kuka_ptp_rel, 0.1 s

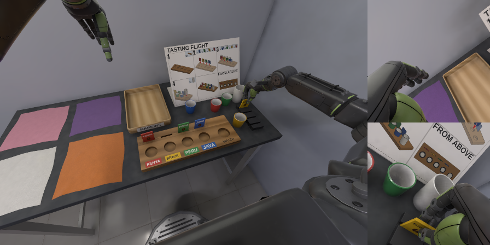R joints 54 75 -59 83 74 -48 13, 524 -510 69, -1 0 -100, 100 -8 -1, 2, tips 15 38 125, 24 54 126, 7 55 125, -10 40 66, -21 39 59. L joints 102 15 -65 73 62 -99 51, 588 51 372, 0 0 -100, -100 0 0, 96, tips 15 12 123, 21 -106 124, 4 -106 125, -13 -107 122, -28 -104 102. Torso joints 438. Base. Head -18 50. Camera 97 -26 553, 61 -20 -77, -31 -95 0

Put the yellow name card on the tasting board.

R: PTP_REL {A1 0.10, A2 -0.07, A3 0.05, A4 -0.09, A5 0.01, A6 -0.12, A7 -0.07}
R: GRIP(0.0)
R: SET_thumb({thumb_x 0.0, thumb_y 4.3, thumb_z -2.7})
R: SET_index({index_x 0.0, index_y -1.9, index_z -1.8})
R: SET_middle({middle_x -0.3, middle_y -2.6, middle_z -1.8})
R: SET_little({little_x -0.1, little_y -0.8, little_z -1.2})
L: PTP_REL {A1 0.00, A2 0.04, A3 0.01, A4 0.07, A5 0.01, A6 -0.02, A7 0.03}
